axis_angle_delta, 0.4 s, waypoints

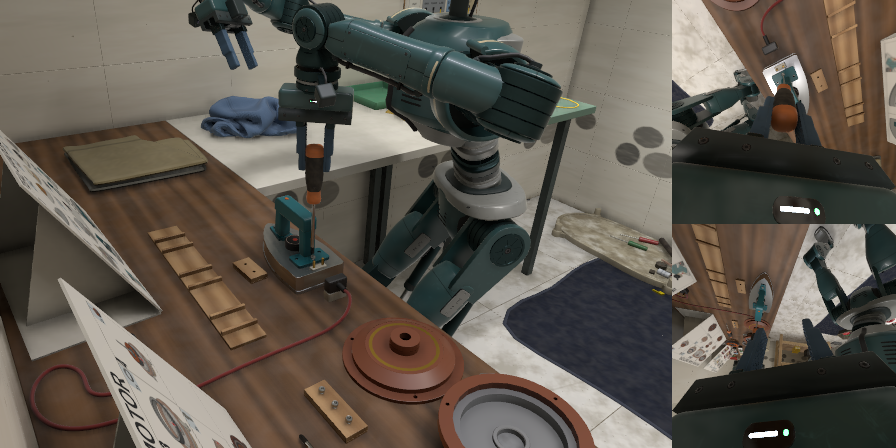R 475 9 316, -33 44 -83, -60 -78 -17, 50. L 372 326 226, 1 0 -100, 97 -24 1, 28. Base. Camera 494 1134 558, -17 -86 -48, -98 17 4

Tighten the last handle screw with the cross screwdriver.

right position: 0.0 0.0 0.0
left position: 0.0 0.1 -0.9; rotation: 0.00 0.00 1.00 25.1; gripper: 0.8
base: 0.0 0.0 0.0
